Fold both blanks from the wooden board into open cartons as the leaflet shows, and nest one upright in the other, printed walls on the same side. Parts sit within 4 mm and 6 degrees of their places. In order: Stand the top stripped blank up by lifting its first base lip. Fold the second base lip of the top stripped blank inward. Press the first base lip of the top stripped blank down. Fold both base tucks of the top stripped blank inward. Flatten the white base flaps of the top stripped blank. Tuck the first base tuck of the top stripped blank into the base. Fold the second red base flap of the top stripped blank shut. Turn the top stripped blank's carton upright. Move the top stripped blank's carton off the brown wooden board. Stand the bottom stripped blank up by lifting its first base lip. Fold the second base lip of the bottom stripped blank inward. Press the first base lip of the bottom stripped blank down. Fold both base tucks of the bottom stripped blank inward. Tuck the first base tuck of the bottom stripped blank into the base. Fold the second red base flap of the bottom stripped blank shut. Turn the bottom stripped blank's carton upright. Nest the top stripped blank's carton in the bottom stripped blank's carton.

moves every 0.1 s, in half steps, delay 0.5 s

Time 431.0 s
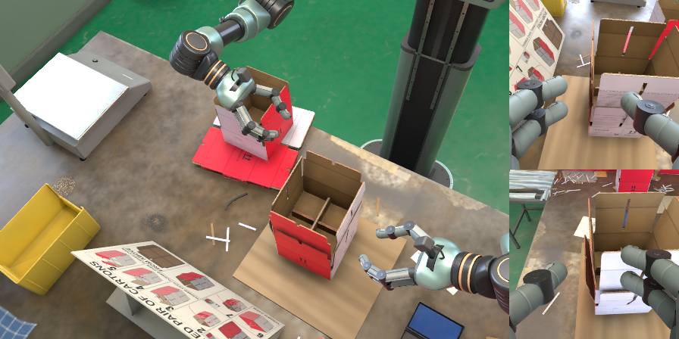C558 R485701399573549452448495415044t500469645i512530647m488530646e484696491 L531701325426550546551497586043t500531645i512470647m488470647e609680370

hold
hold
R504498502
hold
R504500502
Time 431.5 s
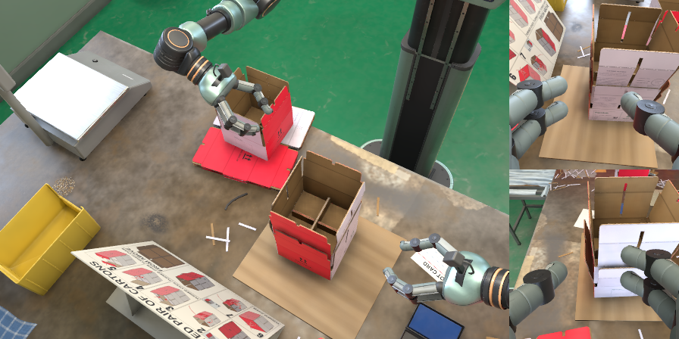C558 R477703404573549452448495415044t500469645i512530647m488530646e479693495 L540703320427550546552497586043t500531646i512470647m488470647e613678367

hold
hold
hold
hold
hold
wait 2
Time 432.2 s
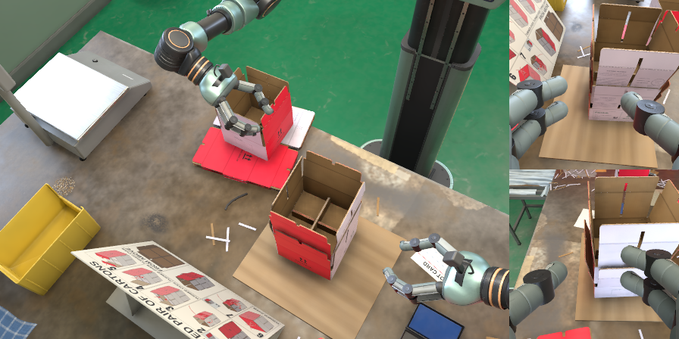C558 R477703404573549452448495415044t500469645i512530647m488530646e479693495 L539703320427550546552497586043t500531645i512470647m488470647e613678367

hold
hold
hold
hold
hold
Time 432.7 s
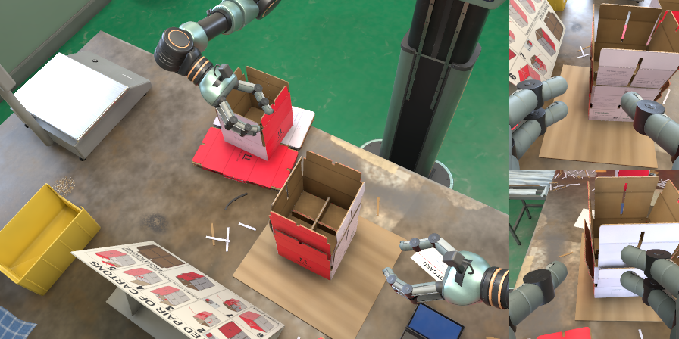C558 R477703404573549452448495415044t500469645i512530647m488530646e479693495 L539703320427550546552497586043t500531646i512470647m488470647e613678367

hold
hold
hold
hold
hold
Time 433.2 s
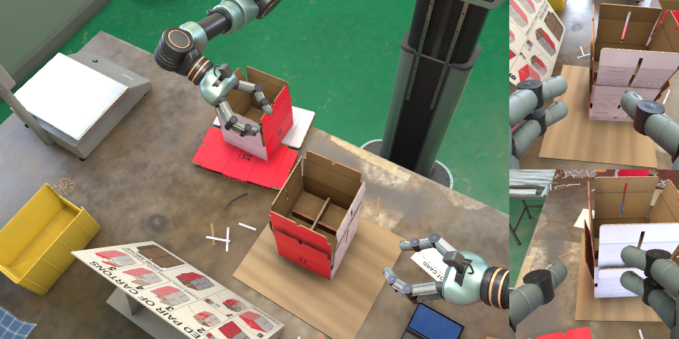C558 R477703404573549452448495415044t500469645i512530647m488530646e479693495 L539703320427550546552497586043t500531646i512470647m488470647e613678367

done
